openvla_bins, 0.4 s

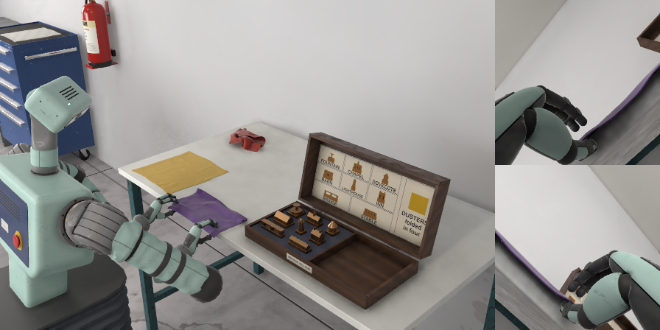R -110 209 1759, 73 -5 68, 18 -95 -27, 15, tips 14 28 103, 18 54 104, 3 58 104. L -251 142 1907, 73 -6 68, -17 95 26, 20, tips 13 -24 104, 18 -56 105, 4 -59 106. Base. Camera 953, -3 -90 -43

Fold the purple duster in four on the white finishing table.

128 128 128 128 128 128 48 127 130 129 128 125 128 128 125 128 128 128 128 128 128 128 51 128 134 130 128 126 130 128 128 129 128 128 128
